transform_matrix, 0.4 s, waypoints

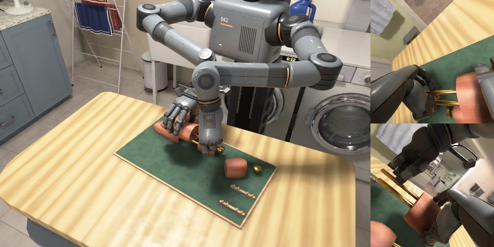R 591 84 107, 41 -1 -91, 91 3 41, 76, tips 17 2 124, 28 95 125, 6 94 125, -16 90 121. L 597 210 112, -45 -1 -89, -76 -52 39, 0, tips 16 -36 106, 25 -54 108, 6 -45 64, -13 -42 57. Camera 1146 548 698, -61 -49 -62, -63 78 0
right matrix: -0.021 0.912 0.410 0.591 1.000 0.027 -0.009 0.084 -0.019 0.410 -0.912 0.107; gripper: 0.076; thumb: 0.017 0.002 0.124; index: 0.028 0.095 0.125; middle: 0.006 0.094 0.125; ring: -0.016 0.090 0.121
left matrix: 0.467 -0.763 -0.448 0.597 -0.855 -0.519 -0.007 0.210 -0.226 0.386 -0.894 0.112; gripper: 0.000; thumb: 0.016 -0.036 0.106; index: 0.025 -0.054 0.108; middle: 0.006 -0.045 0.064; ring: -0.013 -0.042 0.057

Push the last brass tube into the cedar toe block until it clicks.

right matrix: -0.022 0.912 0.410 0.590 1.000 0.027 -0.008 0.083 -0.018 0.410 -0.912 0.107; gripper: 0.060; thumb: 0.017 0.028 0.123; index: 0.027 0.081 0.126; middle: 0.005 0.086 0.124; ring: -0.017 0.086 0.121
left matrix: 0.466 -0.763 -0.447 0.597 -0.855 -0.518 -0.007 0.200 -0.226 0.386 -0.894 0.112; thumb: 0.019 -0.047 0.101; index: 0.024 -0.042 0.101; middle: 0.006 -0.044 0.064; ring: -0.013 -0.041 0.058
